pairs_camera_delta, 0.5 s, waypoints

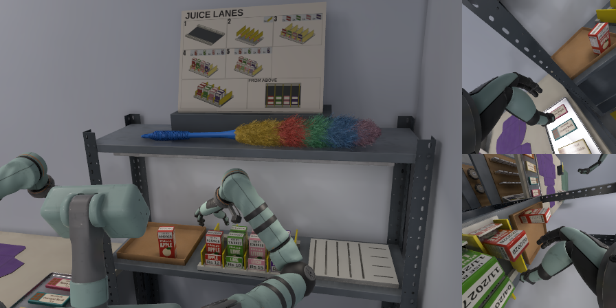R -52 210 1166, 17 65 74, -98 3 20, 64, tips 13 1 105, 18 77 106, 3 78 106. L -467 181 1064, 4 96 28, -12 29 -95, 48, tips 12 -9 104, 17 -70 105, 4 -70 105. Base. Camera 648, -4 -96 -29

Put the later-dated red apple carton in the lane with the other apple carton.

R: position x=-154 y=+0 z=+3 rotation rx=+2.9 ry=-6.6 rz=-6.2 grip=+1 thumb thumb_x=+0 thumb_y=+0 thumb_z=+0 index index_x=+0 index_y=+0 index_z=+0 middle middle_x=+0 middle_y=+0 middle_z=+0 | L: position x=-1 y=+0 z=+0 rotation rx=+0.0 ry=+0.0 rz=-0.1 grip=+1 thumb thumb_x=+0 thumb_y=+0 thumb_z=+0 index index_x=+0 index_y=+0 index_z=+0 | base forward=+0 left=+0 turn_left=+0.0
